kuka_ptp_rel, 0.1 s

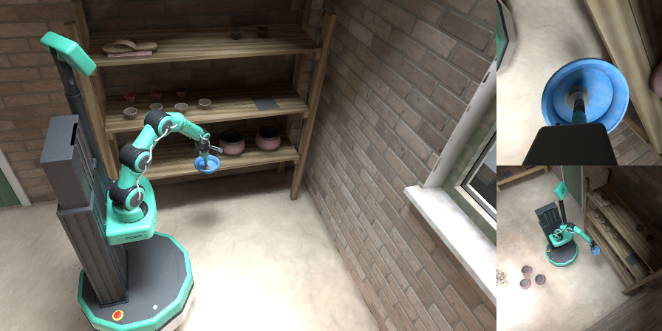R joints -41 28 17 92 8 32 -119, 430 347 572, 10 19 -98, 45 87 22, 0. Torso joints 377. Camera 227 -1022 1847, 23 71 -67, 96 -26 5

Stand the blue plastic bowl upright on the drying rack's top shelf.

PTP_REL {A1 0.02, A2 -0.03, A3 -0.04, A4 -0.06, A5 -0.03, A6 0.13, A7 0.01}
SET_torso({t1 2.8})
